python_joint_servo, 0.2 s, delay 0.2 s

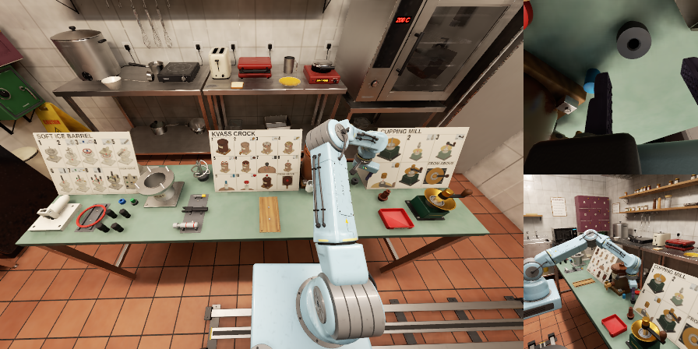R joints -3 66 -58 84 39 76 -58, 592 -270 78, 0 1 -100, -49 -87 -1, 58. Torso joints 537. Base. Head 0 49. Camera 18 184 722, 66 0 -75, 0 -100 0
arm.servo_j([-0.060, 1.154, -1.013, 1.462, 0.674, 1.324, -1.020])
arm.gripper.move(0.058)
torso.move(0.537)
base.move(0.000, 0.000, 0.000)
head.move(0.002, 0.852)

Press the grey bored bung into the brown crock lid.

arm.servo_j([-0.050, 1.166, -1.006, 1.449, 0.681, 1.318, -1.019])
arm.gripper.move(0.045)
